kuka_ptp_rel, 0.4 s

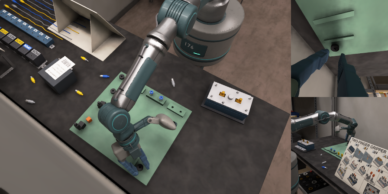R joints 1 73 37 34 64 -74, 835 110 51, 14 50 -85, -87 47 13, 31. Torso joints 220. Base. Camera 948 195 810, -41 -27 -87, -53 85 -1

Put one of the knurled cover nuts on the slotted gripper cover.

PTP_REL {A1 0.05, A2 0.87, A3 -1.16, A4 -0.08, A5 0.27, A6 0.14}
